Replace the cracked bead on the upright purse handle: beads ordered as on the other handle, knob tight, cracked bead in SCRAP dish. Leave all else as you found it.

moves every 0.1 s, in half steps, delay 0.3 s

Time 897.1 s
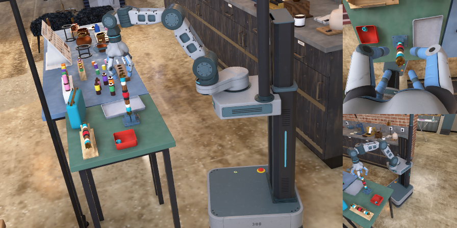C528 R418684710500600500556500583078t500451657i548500657m500548657r452500657e489623697

R597456500e583480476
R590462503e576484481
R569470504
R544480502
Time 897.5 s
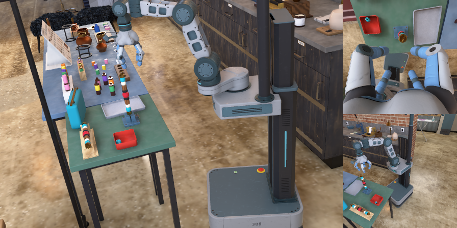C528 R434673710499600500556500583079t500450657i549500657m500549657r451500657e501618694

R520492501
hold
R500500500
hold
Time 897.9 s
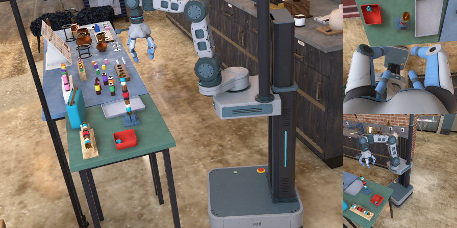C528 R447667711500600500556500583080t500451658i549500657m500549657r451500657e515616690

hold
hold
hold
hold
